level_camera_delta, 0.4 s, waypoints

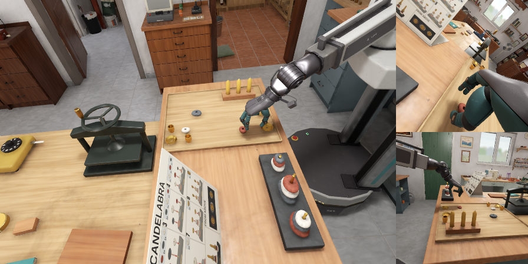R 171 639 629, 0 100 -1, -100 0 -8, 47, tips 15 16 122, 24 79 123, 6 79 123, -8 31 77, -18 32 69. Base. Camera 1532, -7 72 69, 100 9 0

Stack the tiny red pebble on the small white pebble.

R464530591501499500500t500500500i500501500m500500500r500500501l500501501 B500500500
